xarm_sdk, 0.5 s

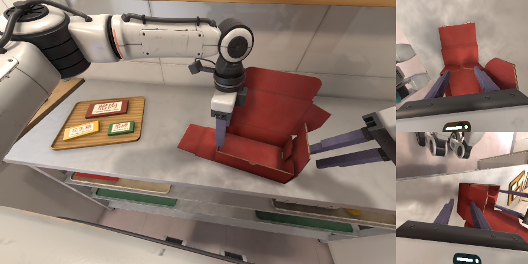R 407 -251 89, 9 57 -82, 17 80 57, 50. L 457 -2 76, 0 -6 -100, 99 -13 0, 76. Base. Head 12 50. Camera 144 15 436, 63 13 -77, 20 -98 0
right.set_servo_cartesian([407.1, -250.9, 88.7, 144.9, -1.5, 169.0])
right.set_gripper_position(333)
left.set_servo_cartesian([456.9, -1.7, 75.5, 179.7, 3.4, 82.5])
left.set_gripper_position(504)
base.move(0.0, 0.0, 0.0)
head.move(11.5, 50.0)

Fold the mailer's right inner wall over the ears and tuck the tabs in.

right.set_servo_cartesian([416.2, -210.6, 73.6, 147.9, -0.2, 170.9])
left.set_servo_cartesian([453.7, -0.5, 61.1, 179.9, 3.1, 82.6])
left.set_gripper_position(508)
